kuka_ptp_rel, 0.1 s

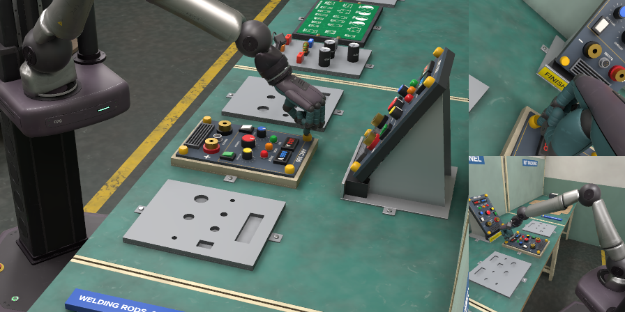R joints -17 41 23 77 -22 26 9, 602 362 50, 2 3 -100, 80 60 4, 0, tips 21 44 80, 18 45 124, 6 44 74, -10 40 66, -22 39 59. Torso joints 519. Base. Camera 1744 -600 870, -71 48 -51, 56 83 0

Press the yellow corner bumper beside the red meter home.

PTP_REL {A1 0.20, A2 -0.64, A3 0.52, A4 -0.95, A5 0.45, A6 1.61, A7 -0.48}
SET_index({index_x 0.0, index_y -1.1, index_z 0.3})
